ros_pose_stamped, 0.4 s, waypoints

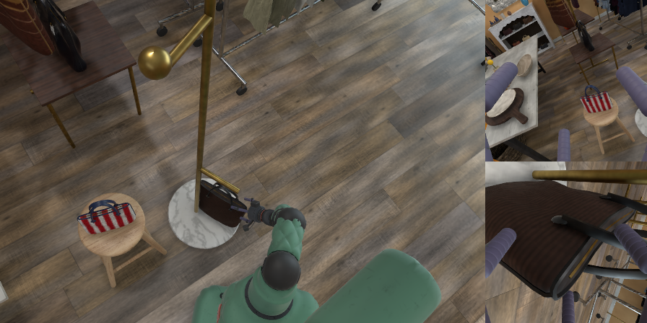R 151 -588 313, 74 -28 -61, 67 28 68, 102. L 344 64 1273, 60 -79 -14, -79 -61 5, 102. Camera 266 57 2285, -4 -42 -91, -98 -17 12
right_pose: {position: {x: 0.1505, y: -0.5885, z: 0.3130}, orientation: {x: 0.582, y: 0.685, z: 0.149, w: 0.413}}
right_gripper: {position: 0.1020}
left_pose: {position: {x: 0.3439, y: 0.0643, z: 1.2726}, orientation: {x: 0.685, y: -0.319, z: 0.579, w: 0.304}}
left_gripper: {position: 0.1020}

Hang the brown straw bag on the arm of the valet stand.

right_pose: {position: {x: 0.1689, y: -0.5949, z: 0.2976}, orientation: {x: 0.584, y: 0.683, z: 0.150, w: 0.413}}
left_pose: {position: {x: 0.3436, y: 0.0642, z: 1.2727}, orientation: {x: 0.685, y: -0.319, z: 0.580, w: 0.304}}
